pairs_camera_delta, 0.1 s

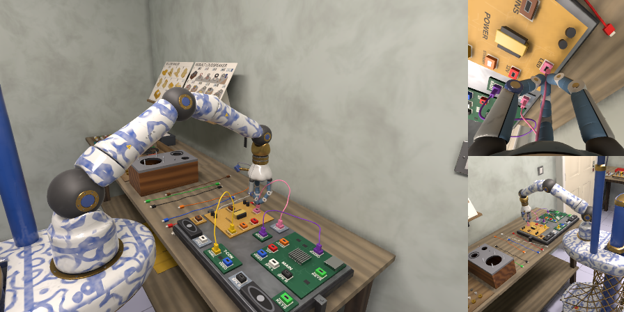R 95 167 1008, -1 96 28, 80 -16 58, 1, tips 0 -9 147, 9 5 148, -6 3 146. Base. Camera 588, 2 -94 -33

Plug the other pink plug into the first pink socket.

position x=-3 y=-1 z=+2 rotation rx=-3.1 ry=+0.9 rz=-1.4 grip=-1 thumb thumb_x=+0 thumb_y=+1 thumb_z=-1 index index_x=-2 index_y=-1 index_z=-1 middle middle_x=+1 middle_y=-1 middle_z=-1
